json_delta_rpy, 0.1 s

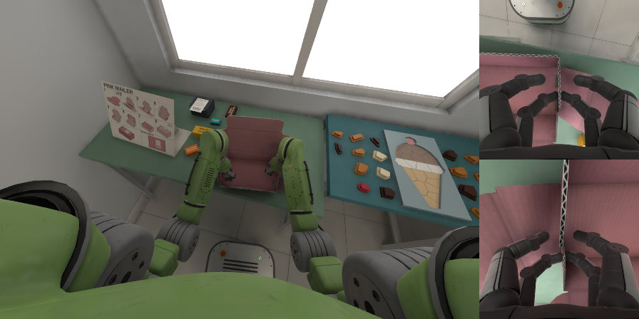R 495 -133 845, 19 0 -98, 1 100 1, 35, tips 18 -22 142, 18 29 143, -18 14 143, -18 1 137. L 428 127 875, 0 0 -100, 0 100 0, 38, tips 19 27 131, 18 -27 131, -18 -6 142, -18 8 143. Base. Head 6 58. Camera 99 7 1560, 53 6 -85, 11 -99 0

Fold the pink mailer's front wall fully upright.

{"right": {"grip": 0.29}, "left": {"position": {"x": 6.7, "y": -0.4, "z": -3.8}}}
